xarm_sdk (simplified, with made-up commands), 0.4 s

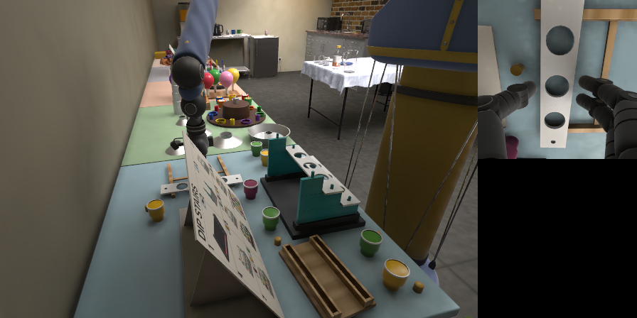R 739 -398 41, -1 -2 -100, -46 -89 2, 61, tips 0 -43 177, 15 41 178, -15 41 178. Base. Camera 1147 303 543, -56 -68 -47, -76 65 -3
arm.set_servo_cartesian([739.2, -398.0, 40.7, 178.9, 0.2, -27.5])
arm.set_gripper_position(342)
arm.move_thumb(0.0, -42.7, 176.6)
arm.move_index(15.2, 41.1, 178.2)
arm.move_middle(-15.2, 40.9, 177.9)
base.move(0.0, 0.0, 0.0)

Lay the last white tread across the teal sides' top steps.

arm.set_servo_cartesian([739.4, -397.5, 23.1, 179.0, 0.1, -27.6])
arm.set_gripper_position(286)
arm.move_thumb(0.0, -38.2, 176.6)
arm.move_index(15.2, 36.6, 178.2)
arm.move_middle(-15.2, 36.4, 177.9)
